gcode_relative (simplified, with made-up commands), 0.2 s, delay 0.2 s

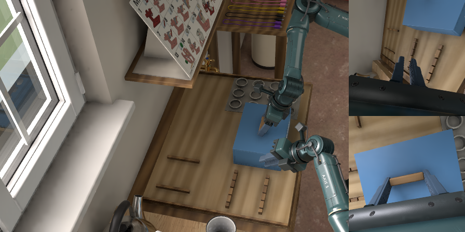R 469 -87 110, 40 -8 -91, -20 -98 0, 69. L 466 116 163, 70 -28 -66, -66 13 -74, 14. Base. Camera 513 1111 1428, 15 -68 -72, -99 -10 -11

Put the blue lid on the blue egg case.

T1 G91 G1 X0.0 Y0.0 Z0.5 A0.0 B0.0 C0.0 S86.1
